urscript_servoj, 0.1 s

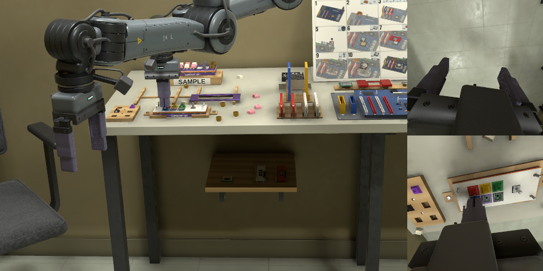R joints -6 4 -32 89 -2 -83 109, 330 -60 40, 0 0 -100, -96 -27 0, 3. L joints -1 2 70 101 5 -103 -75, 166 627 169, 0 0 -100, 0 -100 0, 94. Torso joints 584. Base. Camera -470 1595 616, 36 -87 -35, -93 -37 -5
servoj([-0.0965, 0.0657, -0.5623, 1.5592, -0.0386, -1.4442, 1.8993]) # right
rq_move(247) # right
servoj([-0.0088, 0.0366, 1.2176, 1.7601, 0.0918, -1.7924, -1.3071]) # left
rq_move(0) # left
set_torso([0.584])
set_base([0.000, 0.000, 0.0000])

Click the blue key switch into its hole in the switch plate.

servoj([-0.1037, 0.0709, -0.5630, 1.5675, -0.0372, -1.4425, 1.8991]) # right
rq_move(255) # right
set_base([0.000, 0.000, 0.0001])
